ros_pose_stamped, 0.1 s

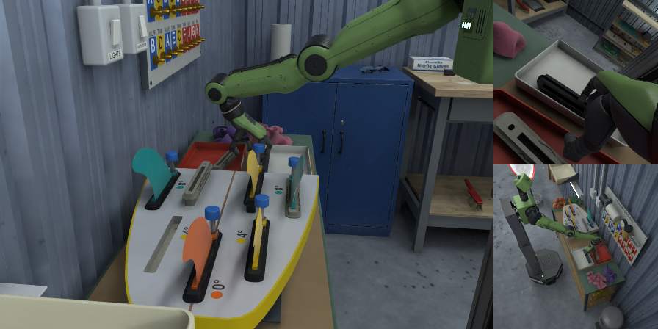R 492 -446 45, 11 -10 -99, -99 2 -12, 37, tips 15 11 113, 15 82 114, 6 43 74, -10 40 66. Base. Camera 493 750 485, 0 -93 -36, -100 -1 1
pose: {position: {x: 0.4917, y: -0.4463, z: 0.0453}, orientation: {x: -0.696, y: 0.714, z: -0.074, w: 0.007}}
gripper: {position: 0.0369}
thumb: {thumb_x: 0.0152, thumb_y: 0.0107, thumb_z: 0.1133}
index: {index_x: 0.0153, index_y: 0.0820, index_z: 0.1139}
middle: {middle_x: 0.0065, middle_y: 0.0433, middle_z: 0.0744}
ring: {ring_x: -0.0099, ring_y: 0.0401, ring_z: 0.0659}
base: {forward: 0.0000, left: 0.0000, turn_left: 0.000}

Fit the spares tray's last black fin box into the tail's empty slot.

pose: {position: {x: 0.4837, y: -0.4459, z: 0.0451}, orientation: {x: -0.697, y: 0.714, z: -0.062, w: 0.002}}
gripper: {position: 0.0382}
thumb: {thumb_x: 0.0145, thumb_y: 0.0103, thumb_z: 0.1134}
index: {index_x: 0.0151, index_y: 0.0847, index_z: 0.1147}
middle: {middle_x: 0.0065, middle_y: 0.0433, middle_z: 0.0745}
ring: {ring_x: -0.0099, ring_y: 0.0403, ring_z: 0.0652}
